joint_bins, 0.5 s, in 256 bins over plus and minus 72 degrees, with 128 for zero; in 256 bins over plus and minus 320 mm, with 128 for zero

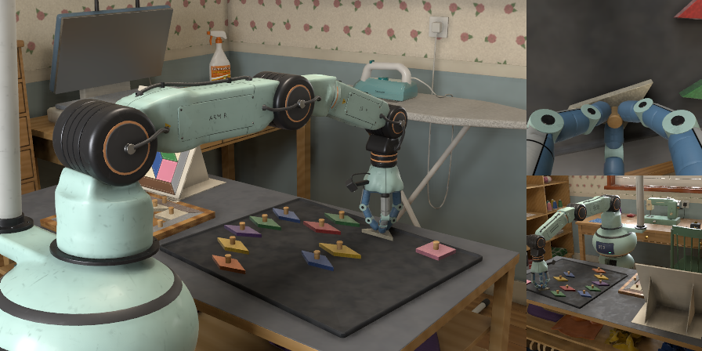R joints 4 78 29 1 67 -44, 694 -51 809, 1 1 -100, 77 64 1, 8, tips 0 -12 145, 11 6 146, -10 6 145. Torso joints 303. Base. Camera -623 -858 1413, 71 63 -30, 66 -75 -2

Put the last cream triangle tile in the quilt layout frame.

122 104 168 128 112 118 0 128 128 128 128 128 128 128 128 128 128 128 128 128
